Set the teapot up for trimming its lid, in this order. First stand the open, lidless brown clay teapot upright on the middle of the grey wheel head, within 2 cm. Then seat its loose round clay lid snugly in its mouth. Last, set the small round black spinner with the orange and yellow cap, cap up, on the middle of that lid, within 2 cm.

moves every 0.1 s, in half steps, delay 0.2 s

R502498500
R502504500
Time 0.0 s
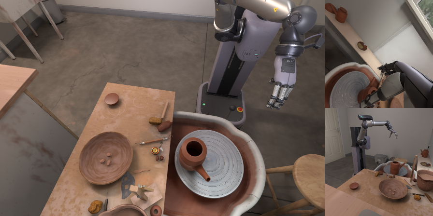C557 R588605331500600500481500402081t513490603i518589604m503590605r489590602e559569422

R502518500e500518500
R502538502e500536500
R502556502e498552500
R500566502e498558500
R502564502e500558500
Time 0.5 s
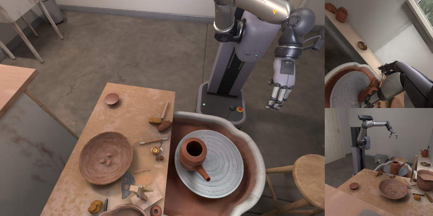C557 R589608331500600500481500402081t513490603i518589604m503590605r489590602e559571421

R502556500e500558500
R502538500e502552500
hold
hold
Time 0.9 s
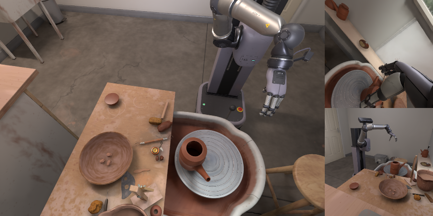C557 R588618331500600500481500402081t513490603i518589604m503590605r489590602e558579422

hold
hold
hold
R482520497
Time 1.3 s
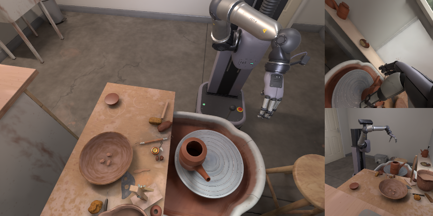C557 R588620331500600500481500402081t513490603i518589604m503590605r489590602e559584421

R460542495
R431568489
R413584486
R405594485
R401598485e440538498
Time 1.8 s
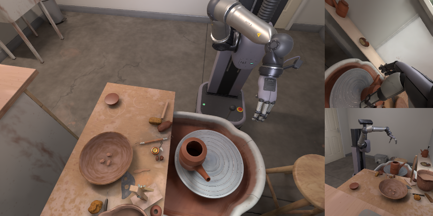C557 R584625330500600500481500402081t513490603i518589604m503590605r489590602e556585422

R401600485e442542496
R399600485e443546494
R399600485e447546492
R399600485e451548492
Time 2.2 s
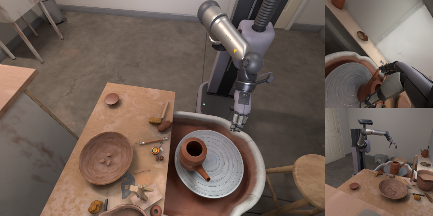C557 R568640328500600500481500402081t513490603i518589604m503590605r489590602e547590422

R399600485e453552489
R401598485e457554487
R409588487e463552487
R423576490e471546488
